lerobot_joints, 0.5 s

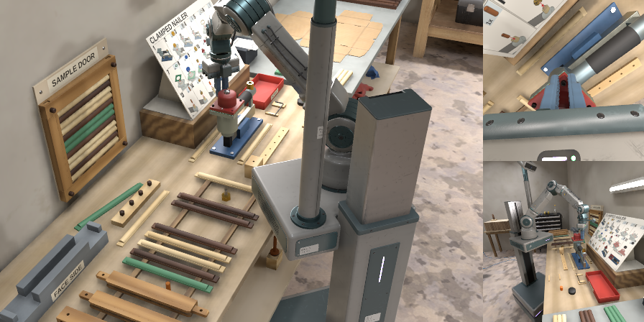R joints -55 42 -47 100 36 55 -18, 542 195 190, 0 0 -100, 19 -98 0, 12. Torso joints 533. Base. Camera -1114 654 1179, 77 -24 -59, -31 -95 -1
{"j1.pos": -55.0, "j2.pos": 41.6, "j3.pos": -46.9, "j4.pos": 99.9, "j5.pos": 36.4, "j6.pos": 54.9, "j7.pos": -17.8, "grip.pos": 11, "t1.pos": 532.9, "forward.pos": 0.0, "left.pos": 0.0, "turn_left.pos": 0.0}

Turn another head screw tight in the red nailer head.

{"j1.pos": -52.7, "j2.pos": 39.9, "j3.pos": -42.9, "j4.pos": 99.9, "j5.pos": 32.9, "j6.pos": 53.5, "j7.pos": -30.8, "grip.pos": 0, "t1.pos": 532.3, "forward.pos": -0.1, "left.pos": 0.0, "turn_left.pos": 0.0}
